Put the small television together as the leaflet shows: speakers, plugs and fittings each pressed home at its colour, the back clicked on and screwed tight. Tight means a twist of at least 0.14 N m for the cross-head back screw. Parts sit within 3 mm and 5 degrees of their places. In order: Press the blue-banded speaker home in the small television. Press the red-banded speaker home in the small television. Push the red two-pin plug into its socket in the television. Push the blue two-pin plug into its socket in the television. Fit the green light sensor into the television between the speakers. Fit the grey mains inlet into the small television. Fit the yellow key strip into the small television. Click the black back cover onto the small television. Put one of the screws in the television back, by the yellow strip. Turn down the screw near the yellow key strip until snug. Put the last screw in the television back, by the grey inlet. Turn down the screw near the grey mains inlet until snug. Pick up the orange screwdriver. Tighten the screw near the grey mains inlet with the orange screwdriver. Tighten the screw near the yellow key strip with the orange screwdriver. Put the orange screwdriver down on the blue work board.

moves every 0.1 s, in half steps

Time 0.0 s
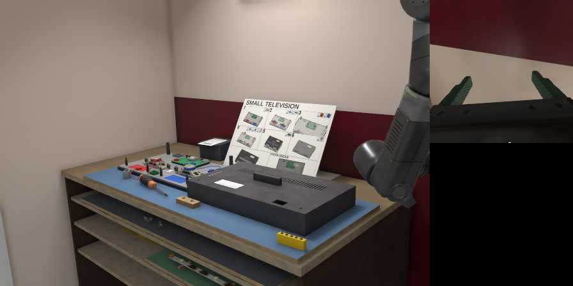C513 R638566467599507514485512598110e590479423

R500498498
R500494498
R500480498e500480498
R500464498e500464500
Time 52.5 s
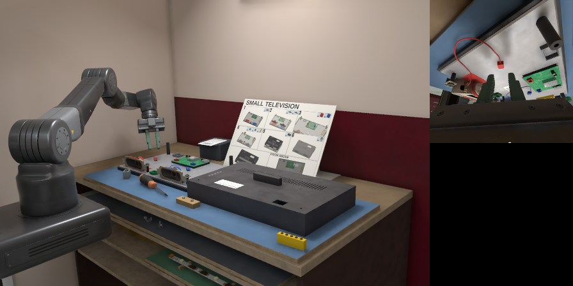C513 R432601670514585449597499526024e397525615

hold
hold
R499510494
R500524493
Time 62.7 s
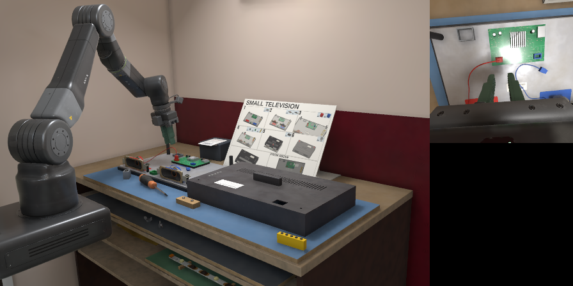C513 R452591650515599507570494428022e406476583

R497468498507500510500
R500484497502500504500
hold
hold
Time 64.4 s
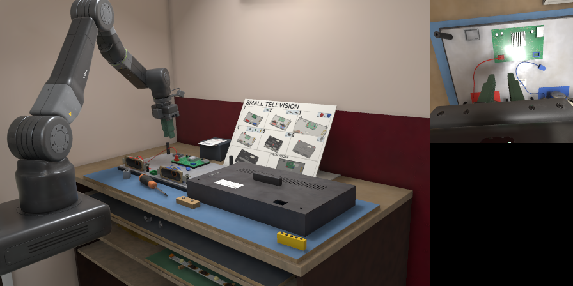C513 R451583650510599510570500428022e407470580

R500448497e500456497
R500452497e498458499
R500458497e500460503
R500468497e502464507
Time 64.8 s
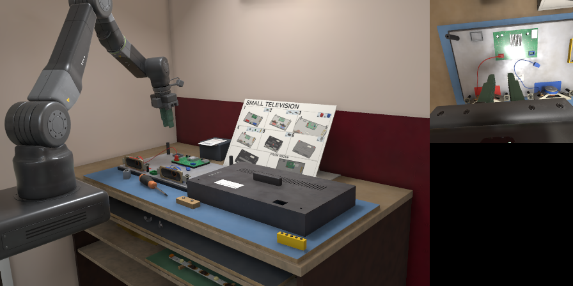C513 R451573650510599510570500428022e407460580

R500482497e502478507
hold
hold
hold
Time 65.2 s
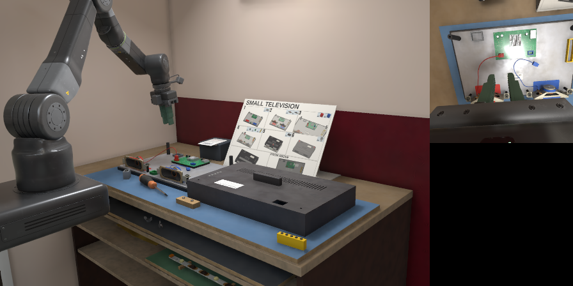C513 R451571650510599509570500428022e407458581

hold
hold
B500492500
B500478500
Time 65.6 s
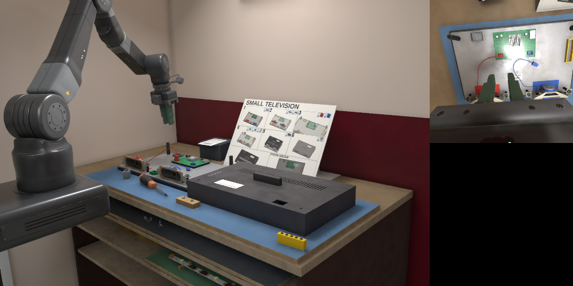C513 R452571649510599509570500429022e408458580

B501463500
B501455499
B501457499
B500468500
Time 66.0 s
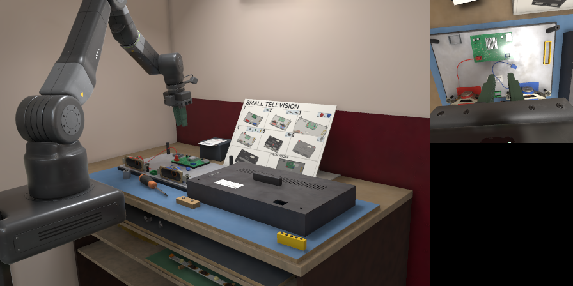C513 R467570635510599510570500428022e420457568

B500485500
hold
R495500504
hold
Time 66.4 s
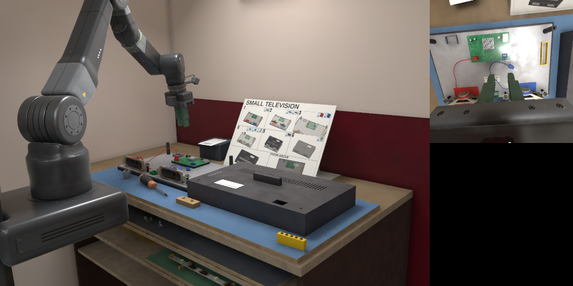C513 R467571635510599510570500428022e423458565

hold
hold
hold
hold
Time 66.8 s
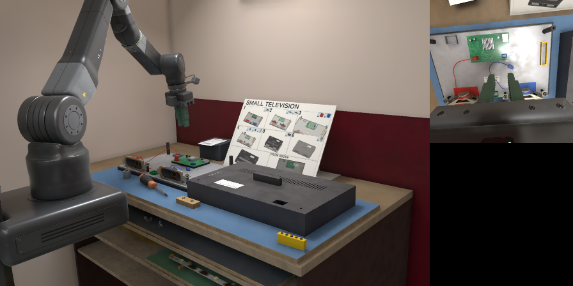C513 R467571635510599510570500428022e423458565

R500494497496492499500
R501492496486482499500
R502496491473468500500
R501504488460454500500
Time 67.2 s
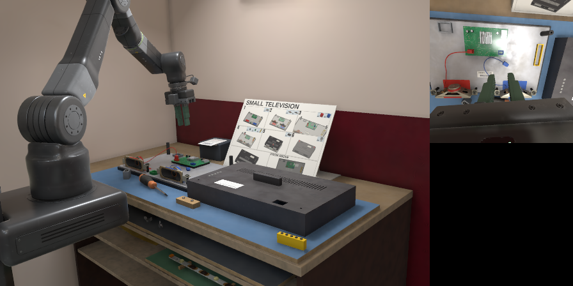C513 R468570634510599497582490443022e423460568

R501516488452446501500
R502528487445442504503
R504540485440444510500
R504550485438448513500
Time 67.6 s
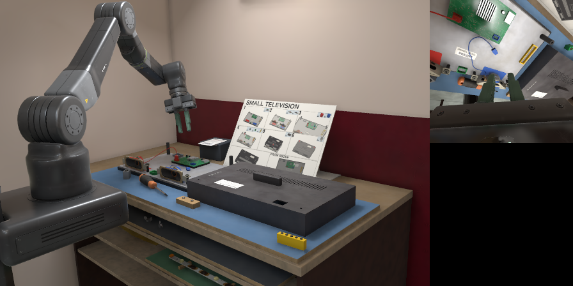C513 R468576632513593465596480483022e424475581

R504562485438454516500
R502572487440462517500
R502580487450472517500
R503582490460480513500
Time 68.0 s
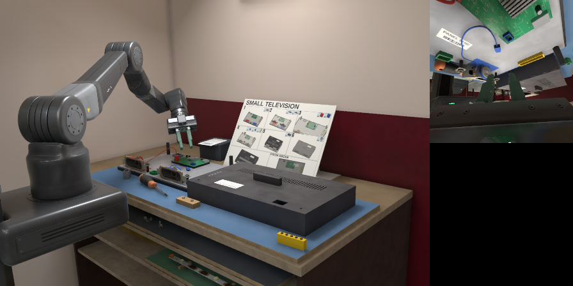C513 R469593629518570431598495520025e425504596

R502562491476488509500
R499540494489494504500
R500516497497498500500
hold
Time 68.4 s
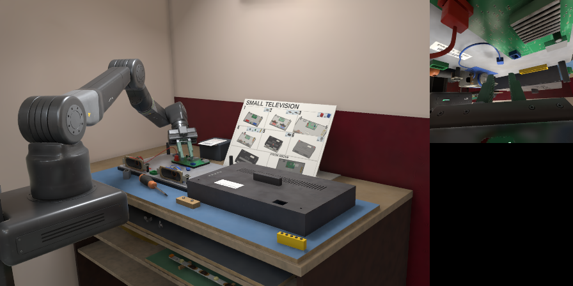C513 R469601629519564426597500524025e425518600

R501498498
hold
hold
hold
R499510494
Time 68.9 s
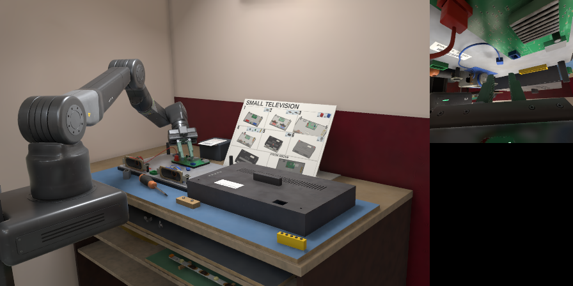C513 R469601629519564426597500524025e425518600

R500522490
R502532487
R502534487
R501526488
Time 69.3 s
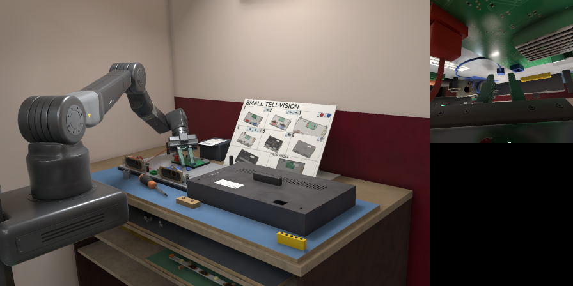C513 R469609627519564426597500524025e425521600

R500516493
R501506496
hold
R501500498500500500475
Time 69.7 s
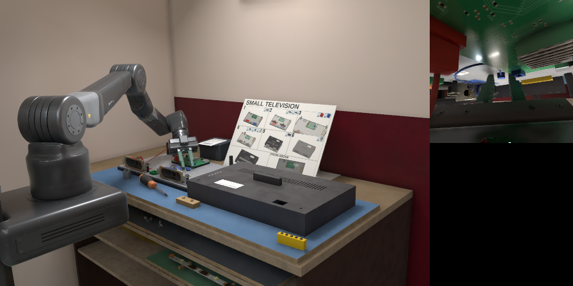C513 R470610626519564426597500524025e425522600

hold
hold
hold
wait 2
R500492497
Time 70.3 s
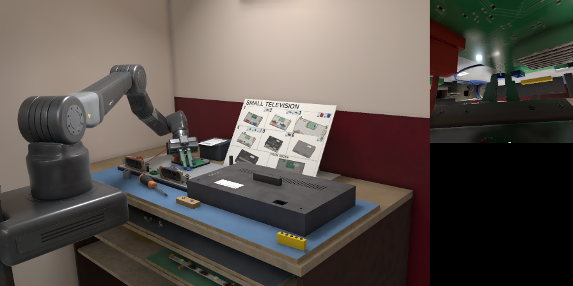C513 R470610627519564426597500524012e426522600

R501484496502500494500
R504474498507500478500
R507470500511496458500
R510472503517492440500
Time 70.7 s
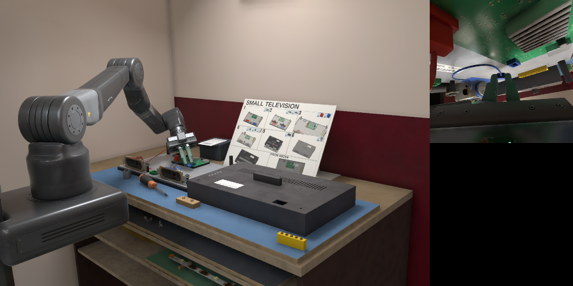C513 R471606627530563429595483525012e423515600

R515478504524490431500
R515482506533484430500
R514484508540480433500
R510484510550476443500
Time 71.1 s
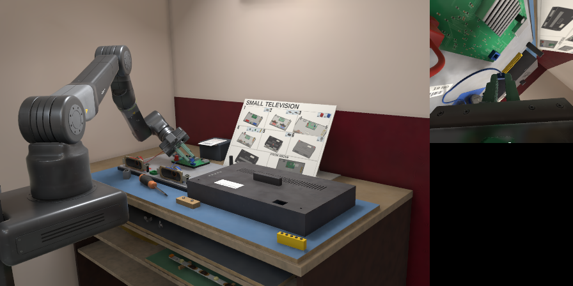C513 R474602628567552448570433523012e414505598

R512488511559474454500
R509490512567474470500
R505494514572476484500
R502496514574482501500
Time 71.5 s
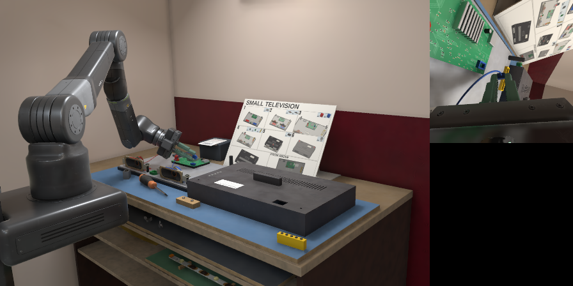C513 R475600632586549487548413495012e414493594

R500500513575486516500
R500500510574494531500
R497500508572500541500
R496502509567508548500
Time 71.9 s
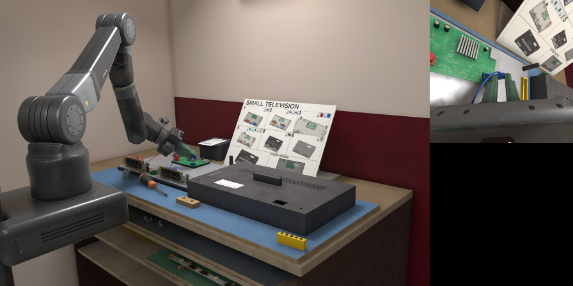C513 R475600634575562522564438456012e424481585

R496504509560512553500
R497506508552516554500
R498506503542518551500
R499506504528514539500
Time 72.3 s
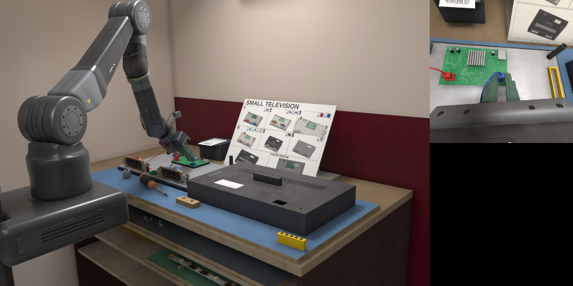C513 R473602636552574541572487432012e437475576

R502504504516510525500
R503502502508506513500
hold
hold
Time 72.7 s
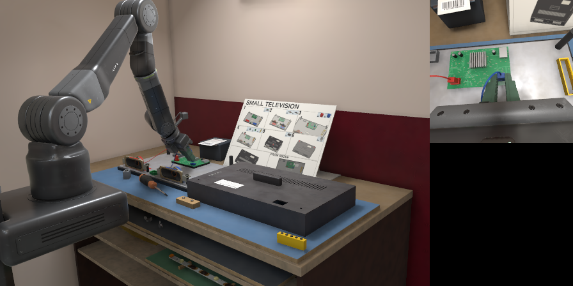C513 R473603636545577545570500429012e441474573

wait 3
R500496500501500498500
hold
R500498500
hold
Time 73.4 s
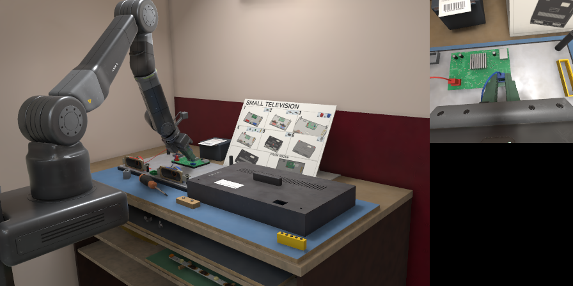C513 R473603637546577545570500429012e441474574

hold
R500500497
R500504497
R500510497
R500514497
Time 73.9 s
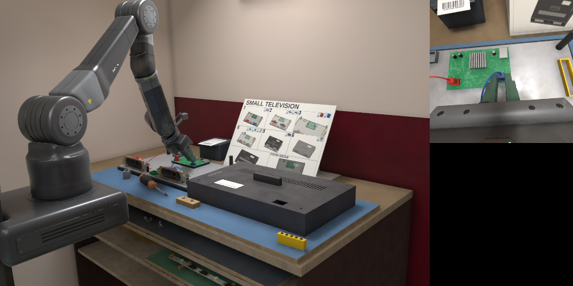C513 R473604637546577545570500428012e442475574

R498518496
R500524497
R500526497
R500526497
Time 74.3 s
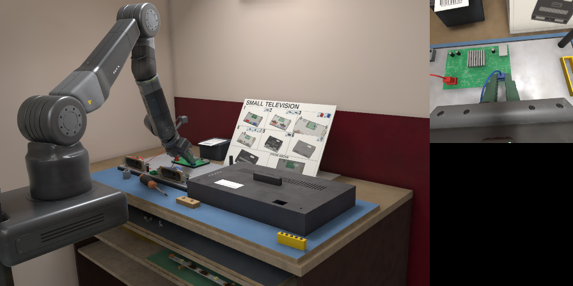C513 R473607636547575546570500428012e443478575

hold
hold
R500514497
R500506497
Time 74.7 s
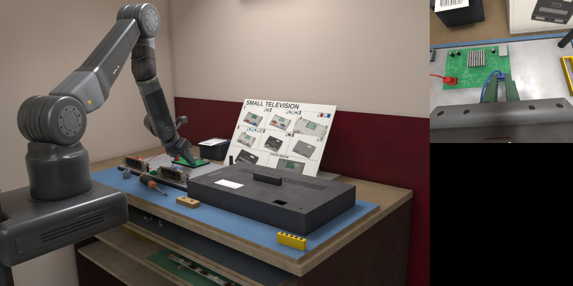C513 R473607636547575546570500428012e443478576

R500500497
R500494497
hold
hold
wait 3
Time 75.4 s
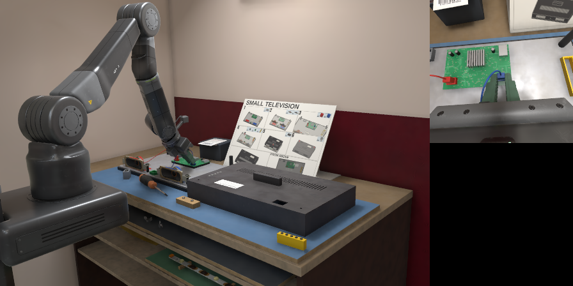C513 R473607637546577545570500429012e442477575

R500496497
R500498497500500500510
hold
hold
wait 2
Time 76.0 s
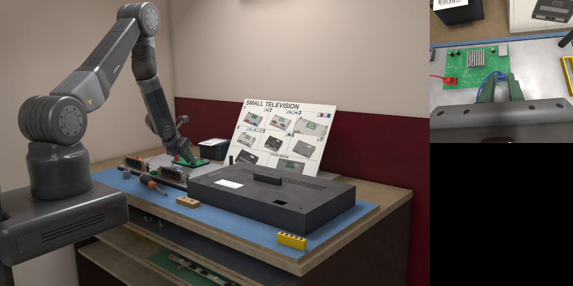C513 R473607636545577545570500429022e442477575

hold
R497498498
R495494496
R492486491
R488478486498500499500
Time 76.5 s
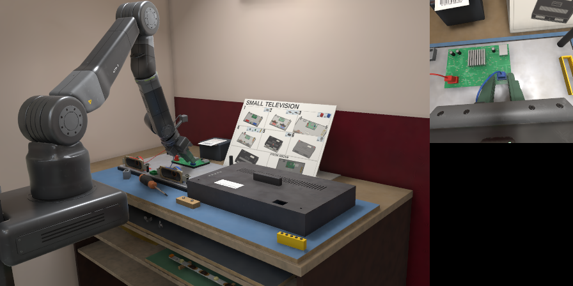C513 R472605636545577545570500429022e442476574

R483472482497500498500
R485474486490500493500
R490480490484502488500
R495486494478504486500
